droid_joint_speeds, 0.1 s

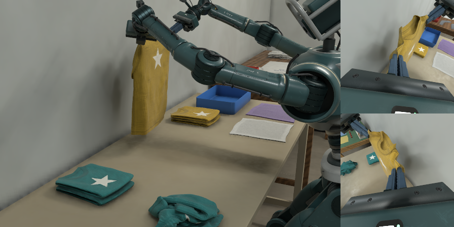R joints 109 27 -82 43 -53 66 -50, 682 -131 455, 45 73 -51, 89 -44 15, 3. L joints 104 26 -72 46 117 -67 -46, 682 115 452, 46 -73 -51, -88 -45 -15, 3. Torso joints 355. Base. Camera -110 1513 676, 41 -86 -30, -90 -43 0

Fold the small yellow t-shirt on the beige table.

[-0.02, -0.38, 0.08, -0.73, 0.01, 0.02, -0.32, 0.97, 0.02, -0.34, 0.09, -0.67, -0.04, 0.04, -0.30, 0.99, 0.000, 0.000, 0.000, 0.00]
